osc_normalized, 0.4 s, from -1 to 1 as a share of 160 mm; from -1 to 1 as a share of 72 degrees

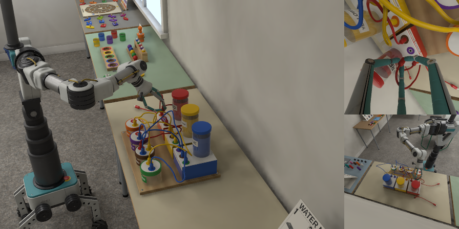R 611 -358 173, 56 -7 -82, -28 92 -27, 14, tips 0 -11 197, 14 7 198, -11 6 197. Base. Camera -43 -1941 1224, 34 77 -54, 91 -42 -3

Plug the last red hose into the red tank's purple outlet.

[-0.002, 0.000, -0.085, 0.000, 0.000, 0.000, 1.00, 0.000, 0.000, 0.000, 0.000, 0.000, 0.000, 0.000, 0.000, 0.000, 0.000, 0.000, 0.000]
